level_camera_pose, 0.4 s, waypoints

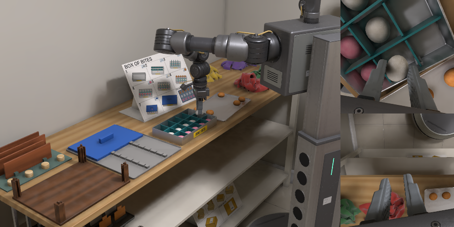R 679 674 2373, -1 100 0, -42 0 -91, 20. L 136 928 2131, 0 100 0, -13 0 99, 31. Camera 991, 0 41 91, 100 1 0
R670669843499600500458500409020 L534732783500600500487500599031

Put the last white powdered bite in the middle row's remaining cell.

L534734783500600500487500599030
